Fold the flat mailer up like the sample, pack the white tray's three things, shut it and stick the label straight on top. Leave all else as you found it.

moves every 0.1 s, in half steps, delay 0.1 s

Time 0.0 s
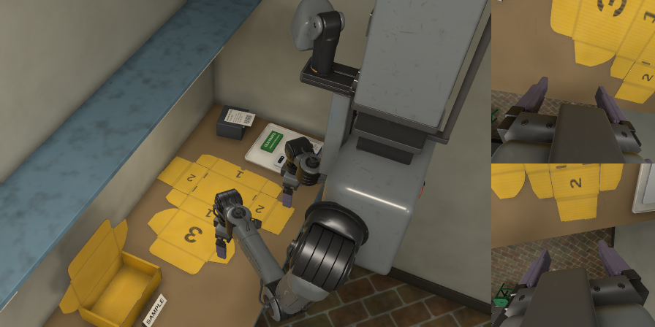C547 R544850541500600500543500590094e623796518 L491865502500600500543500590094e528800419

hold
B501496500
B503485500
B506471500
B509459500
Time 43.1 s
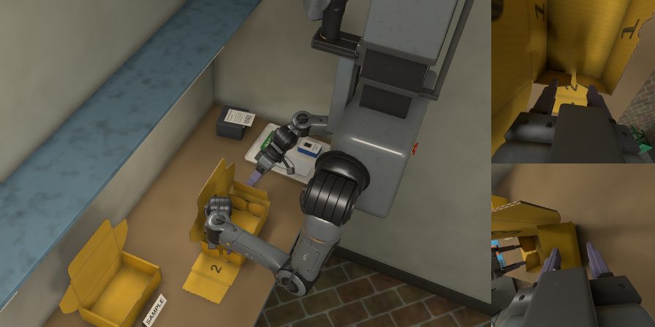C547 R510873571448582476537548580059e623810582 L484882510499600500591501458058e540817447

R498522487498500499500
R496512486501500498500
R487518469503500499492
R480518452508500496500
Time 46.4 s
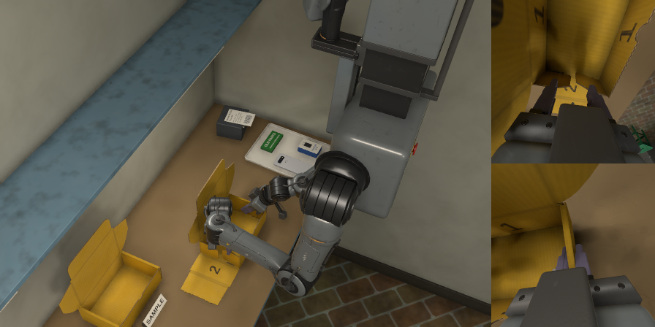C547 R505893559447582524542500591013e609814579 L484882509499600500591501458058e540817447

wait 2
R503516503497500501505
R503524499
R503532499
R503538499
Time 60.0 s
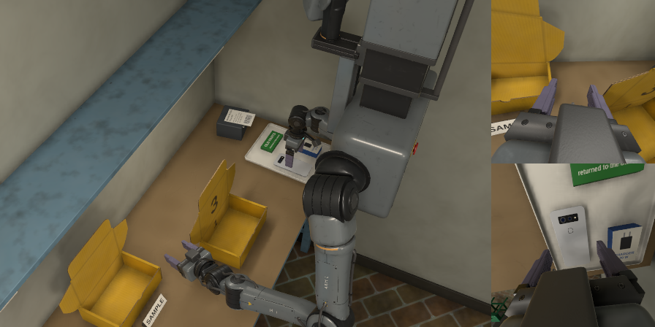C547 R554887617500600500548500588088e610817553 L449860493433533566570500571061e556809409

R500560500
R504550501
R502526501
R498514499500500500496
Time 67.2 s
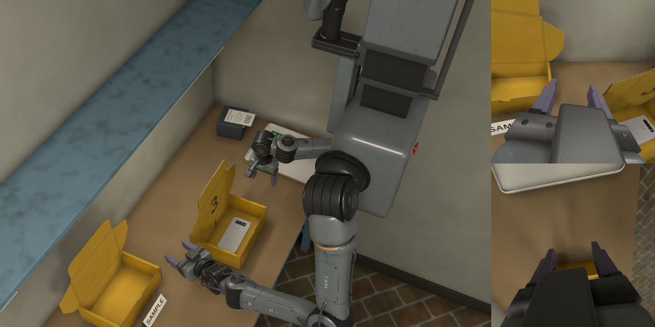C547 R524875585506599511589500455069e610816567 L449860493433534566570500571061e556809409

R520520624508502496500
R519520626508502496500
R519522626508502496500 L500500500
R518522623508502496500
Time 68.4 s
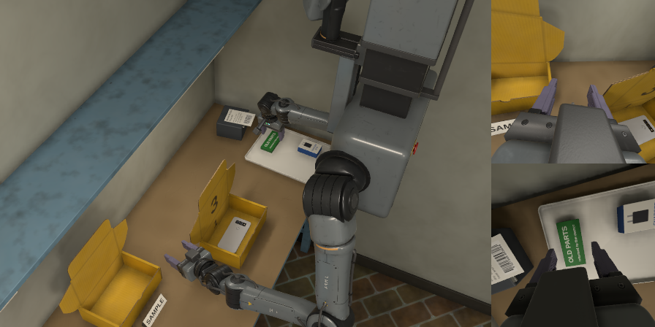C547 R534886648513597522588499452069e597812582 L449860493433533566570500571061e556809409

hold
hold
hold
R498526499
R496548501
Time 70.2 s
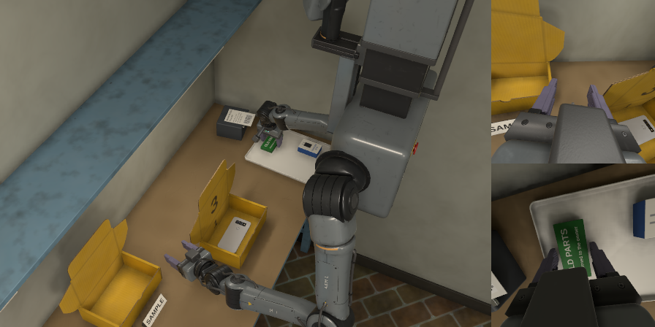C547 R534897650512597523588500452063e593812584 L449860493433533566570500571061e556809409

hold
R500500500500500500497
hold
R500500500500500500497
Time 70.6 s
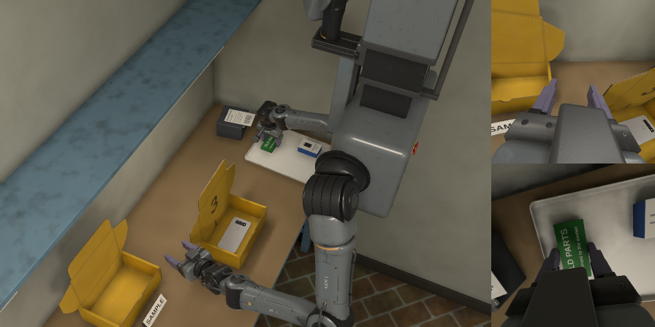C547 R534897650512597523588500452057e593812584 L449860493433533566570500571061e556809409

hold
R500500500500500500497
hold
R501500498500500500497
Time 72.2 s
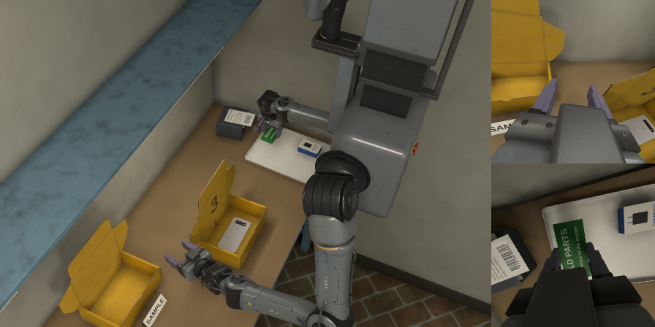C547 R534884649512597523588500452051e597812583 L449860493433533566570500571061e556809409

R482486398500460500500
R481486373498454499500
R479484378500454500500
R478482384500452500500
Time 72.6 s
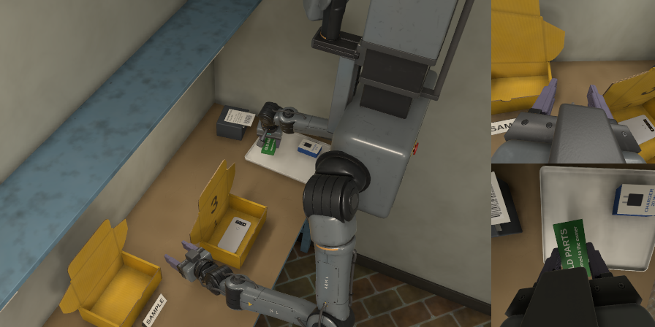C547 R530881628506597525598500478051e606814576 L449860492433534566570500571061e556809409

R481484381498452499500
R479484378500454500500
R479484378500454500500
R479484380498454499500
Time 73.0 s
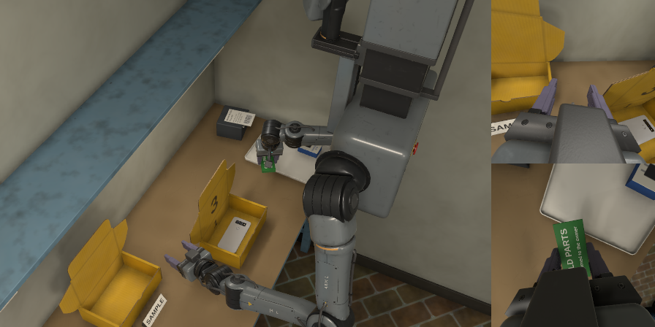C547 R526877601496596526599500514051e616814575 L449860493433534566570500571061e556809409

R475484379498454499500
R466486380500452500500
R456492386500452500500
R445498388498454499500
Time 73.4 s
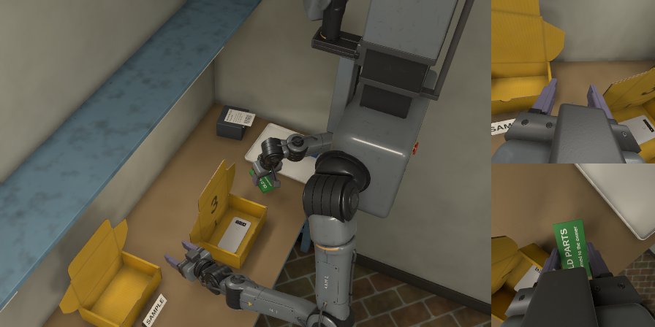C547 R520874575488597523587499549051e616812579 L449860493433533566570500571061e556809409

R436500390498454499500
R432502391499452502500
R433504393499452502500
R437516399498456499500e422504469
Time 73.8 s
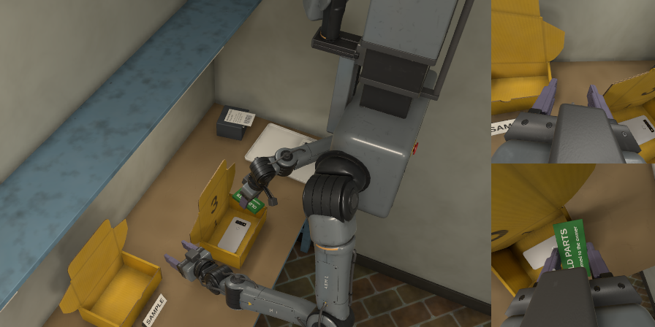C547 R506874550480597517564500577051e602814578 L449860493433533566570500571061e556809409

R441534406498460499500e424498470
R461570437498472499500
R484598470498488499500
R499582496
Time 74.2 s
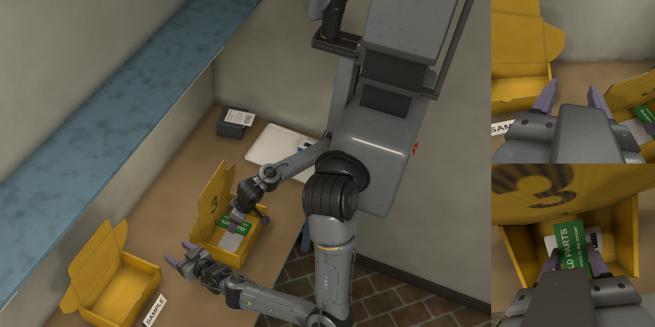C547 R496886533477597511543500590051e586814572 L449860493433533566570500571061e556809409

R501546503499500502500
R499520502
hold
hold
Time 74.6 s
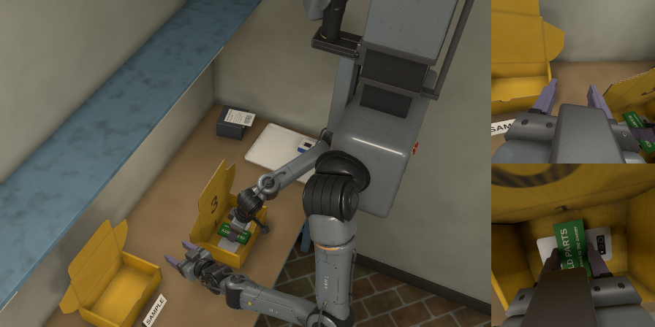C547 R495895533477597511542500591051e582813570 L449860493433533566570500571061e556809409

hold
R501500503500500500512
hold
hold
hold
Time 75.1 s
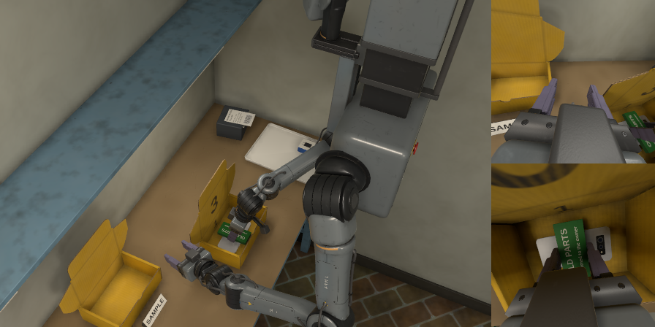C547 R496895533477597511542500591051e583813571 L449860493433533566570500571061e556809409

hold
hold
R500492500
R500476500
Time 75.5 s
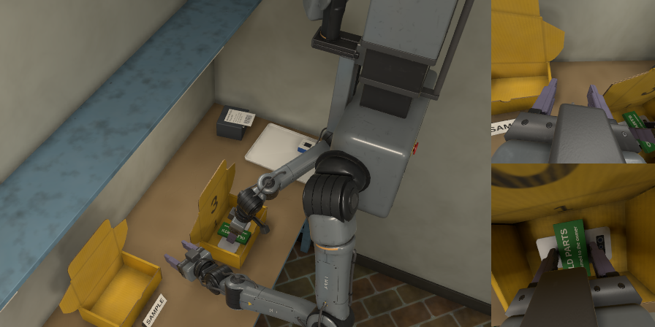C547 R496894533477597511542500591063e583813571 L449860493433533566570500571061e556809409

R501446503
R505406510
R522402536500500500511
R546436575500502500500
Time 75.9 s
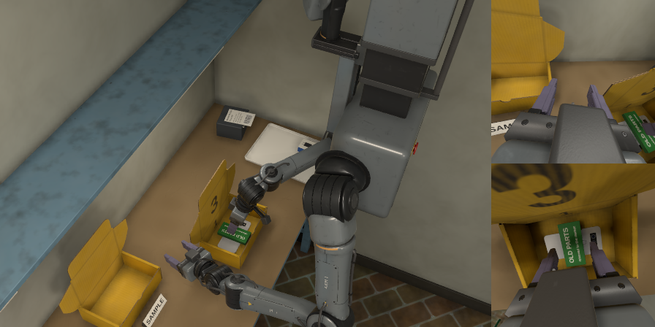C547 R496879535476597510542501591063e587814572 L449860493433533566570500571061e556809409

R563472601
R568492611501502498500
R567498613
R568500611500502500500e586490500
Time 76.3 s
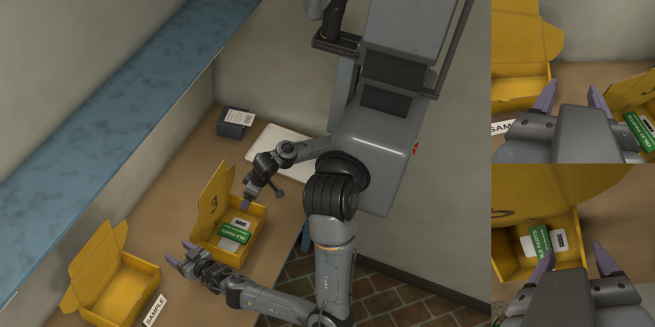C547 R510873557477597511544501590074e606815575 L449860493433533566570500571061e556809409

R570504610502504501500e577488495
R573506609e572488485
R577510604500502500500e563488478
R580514600500502500500
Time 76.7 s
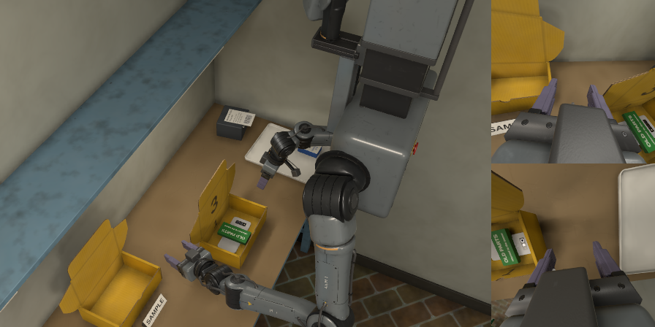C547 R526874581477597511545500589074e624812573 L449860493433534566570500571061e556809409

R582516601
R582516601501502498500
R582516599501504498500
R582516599e540476527
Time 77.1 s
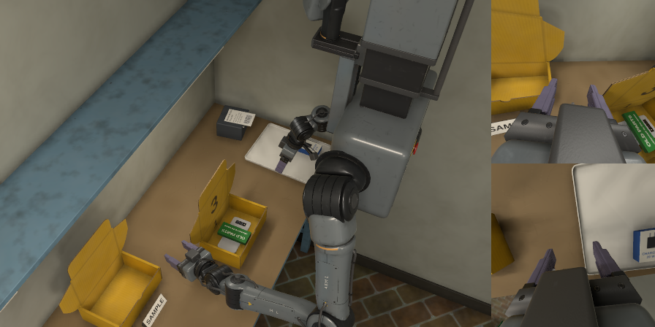C547 R546878606477597511547500588074e637808571 L449860493433533566570500571061e556809409

R584516600
R582516601500502500500
R574516592
R563512579502502501500
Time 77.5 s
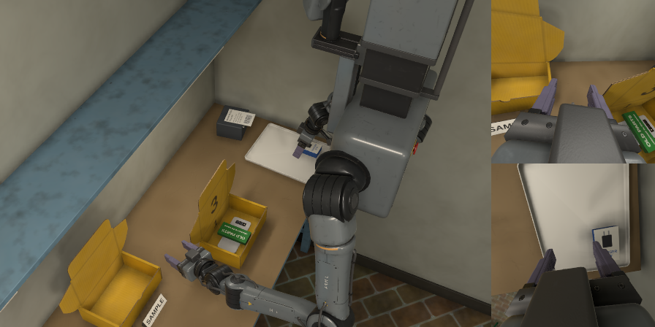C547 R564882628477597512548501588074e644802579 L449860493433534566570500571061e556809409

R550510560
R534508540500502500500
R518504522
R509500511
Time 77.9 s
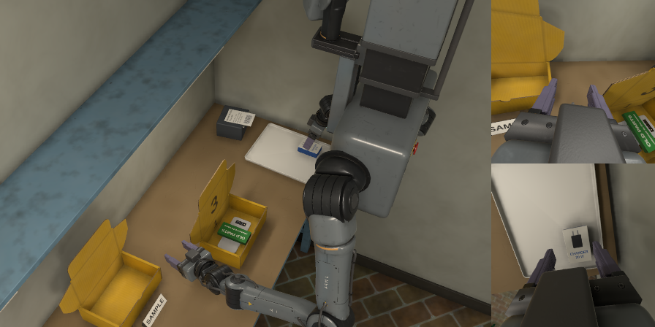C547 R572883637477597512549501587074e646800582 L449860493433534566570500571061e556809409

R505500504
hold
hold
hold
R500526500
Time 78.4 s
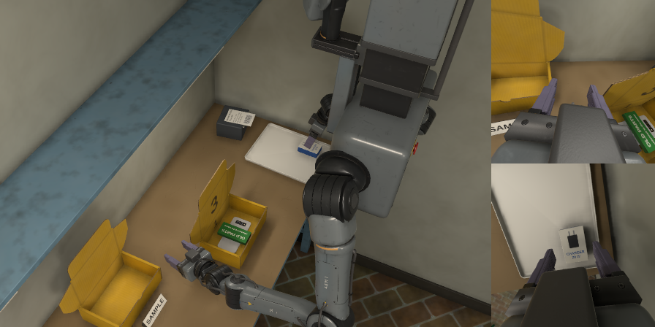C547 R573883638477597512549500587074e646800583 L449860493433533566570500571061e556809409

R500550500
R500552500
R500542500
R501528503
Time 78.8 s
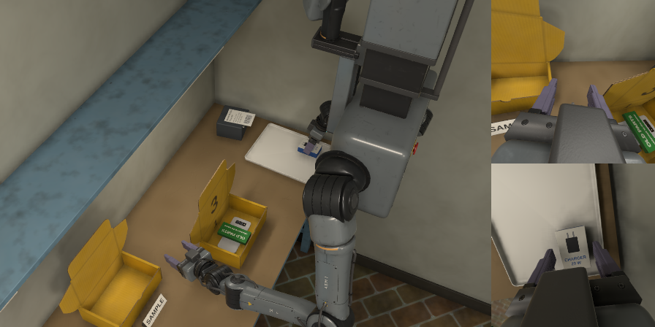C547 R573893638477597512549501587074e644801583 L449860493433533566570500571061e556809409

R501516503
R500506500
hold
hold
R500500500500500500497
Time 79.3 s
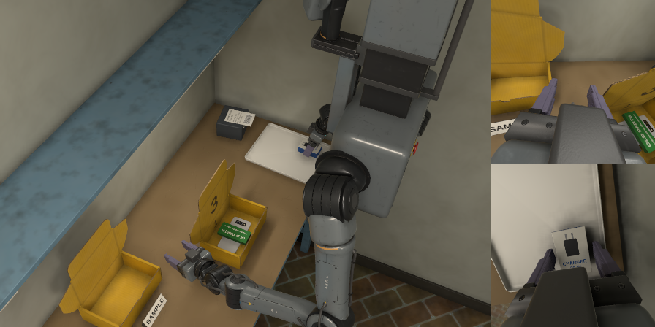C547 R573896639477597512549500587074e643802583 L449860493433533566570500571061e556809409

hold
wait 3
R500500500500500500497
hold
R500500500500500500497
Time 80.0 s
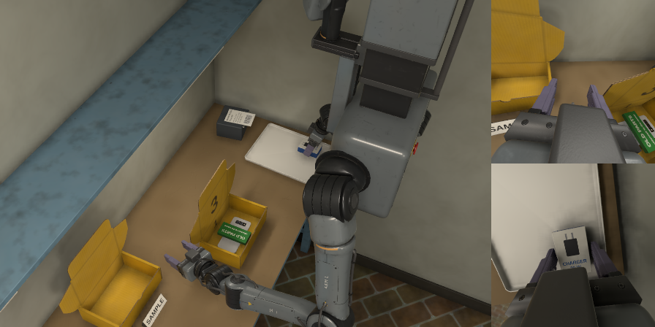C547 R573896639477597512549500587068e643802583 L449860493433533566570500571061e556809409

hold
R500500500500500500497
hold
R500500500500500500497
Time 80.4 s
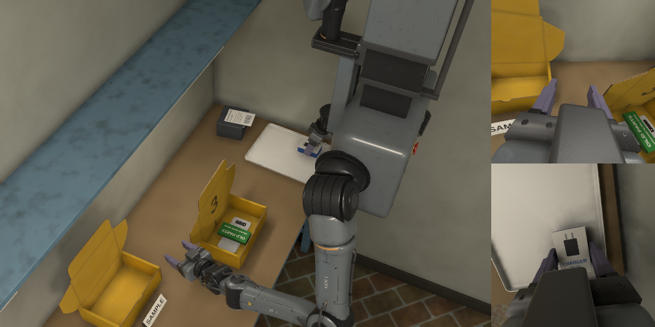C547 R573896639477597512549500587062e643802583 L449860493433533566570500571061e556809409

hold
R500500500500500500497
hold
R500500500500500500497
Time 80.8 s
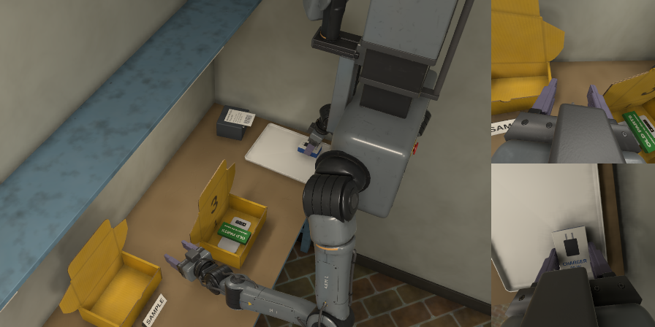C547 R573896639477597512549500587056e643802583 L449860493433533566570500571061e556809409

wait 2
R500498500
R500488500
R500474500
R500450500
R499434502
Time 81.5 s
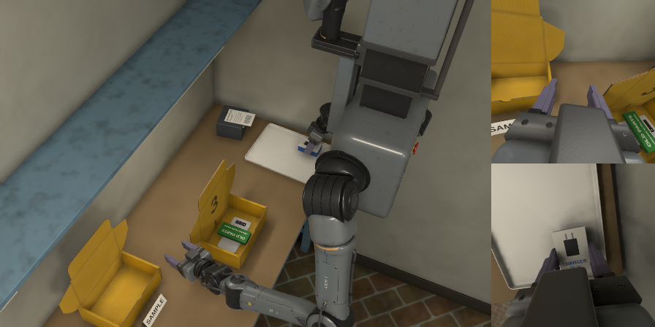C547 R573893638477597512549500587056e644801582 L449860493433533566570500571061e556809409

R501456503
R500486500
hold
hold
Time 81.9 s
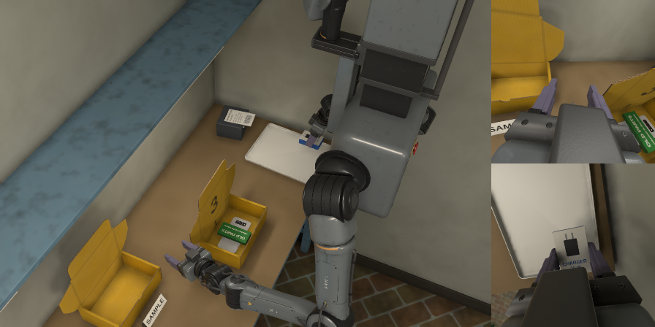C547 R573884639477597512549500587056e646800583 L449860493433534566570500571061e556809409

hold
hold
R464492460500498500500
R431486418
R418484399500498500500
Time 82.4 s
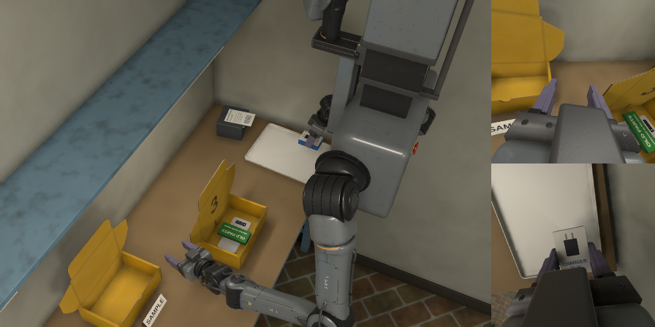C547 R570883635477597512548500588056e645800581 L449860493433533566570500571061e556809409

R420484402
R420484406500498500500
R419484403500498500500
R419484403500498500500
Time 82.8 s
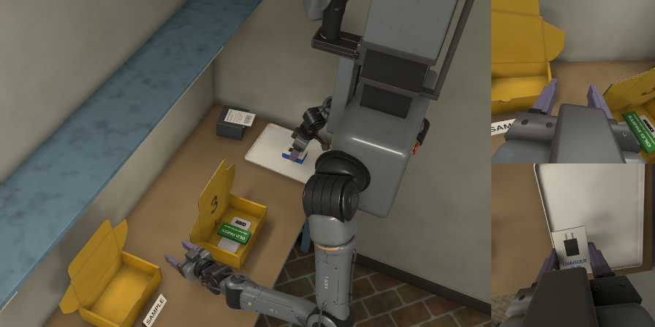C547 R552880614477597512547500588056e640806574 L449860493433533566570500571061e556809409

R421484404
R423484405500498500500
R421484404
R423486405499498502500
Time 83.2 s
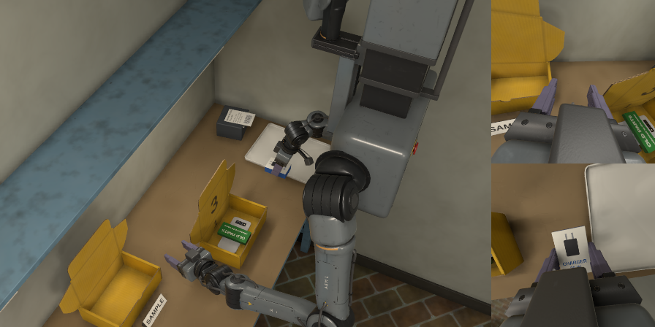C547 R534876592478597512546500589056e632810570 L449860493433533566570500571061e556809409

R424488403499496502500
R429494398
R432498395
R435502394498498499500
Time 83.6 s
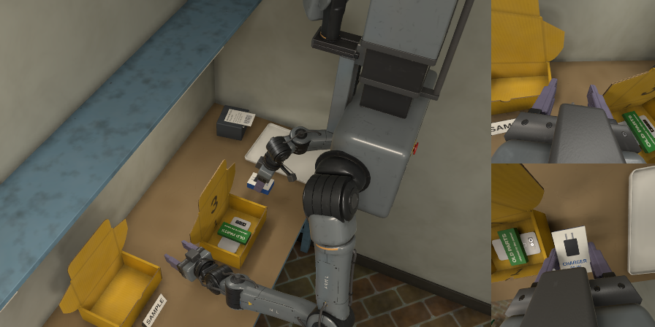C547 R518874570477597512544500590056e619813575 L449860493433533566570500571061e556809409

R433502391
R436504390500496500500
R438514397
R452550420
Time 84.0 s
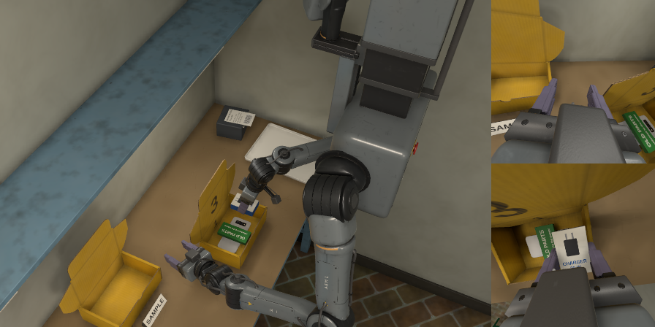C547 R502875543477597511543499590056e594815573 L449860493433533566570500571061e556809409

R469580446e437494487
R489570476
R497542495497498501500
R503518499
